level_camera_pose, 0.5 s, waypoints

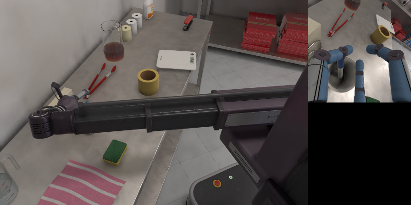R -276 710 698, 27 42 87, 95 0 -30, 30, tips 0 -23 146, 20 12 147, -20 12 147. Camera 1693, 0 73 69, 100 0 0
R431677425527542587595500470030t500500500i500500500m500500500

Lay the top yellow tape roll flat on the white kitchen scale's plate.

R431646425527542587595500470030i500499500
